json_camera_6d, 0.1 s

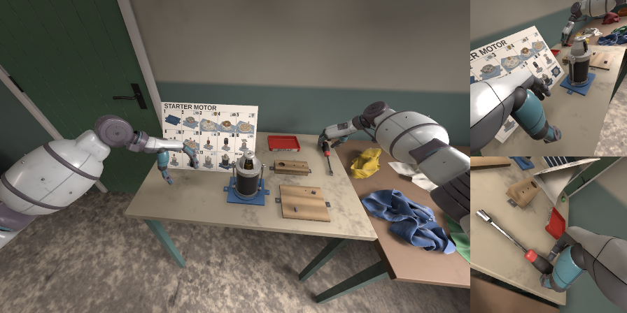R 480 -61 903, 8 47 88, -98 -14 16, 22, tips 22 29 152, 22 87 154, 9 54 92. L -197 56 646, 23 83 50, -66 52 -55, 84, tips 22 -6 153, 34 -110 155, 9 -110 154. Base. Camera 610, 0 -73 -69
{"right": {"position": [0.480, -0.061, 0.903], "rotation": [-0.198, 0.874, -0.444, -0.977, -0.138, 0.163], "gripper": 0.022, "thumb": [0.022, 0.029, 0.152], "index": [0.022, 0.087, 0.154], "middle": [0.009, 0.054, 0.092]}, "left": {"position": [-0.197, 0.056, 0.646], "rotation": [0.718, 0.203, -0.665, -0.656, 0.516, -0.551], "gripper": 0.084, "thumb": [0.022, -0.006, 0.153], "index": [0.034, -0.110, 0.155], "middle": [0.009, -0.110, 0.154]}, "base": [0.000, 0.000, 0.000]}

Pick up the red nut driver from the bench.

{"right": {"position": [0.480, -0.053, 0.910], "rotation": [-0.198, 0.875, -0.442, -0.977, -0.137, 0.165], "gripper": 0.027, "thumb": [0.021, 0.025, 0.153], "index": [0.022, 0.090, 0.155], "middle": [0.009, 0.054, 0.093]}, "left": {"position": [-0.197, 0.056, 0.646], "rotation": [0.718, 0.202, -0.666, -0.656, 0.517, -0.550], "gripper": 0.085, "thumb": [0.022, -0.005, 0.153], "index": [0.034, -0.110, 0.155], "middle": [0.009, -0.111, 0.154]}, "base": [0.000, 0.000, 0.000]}
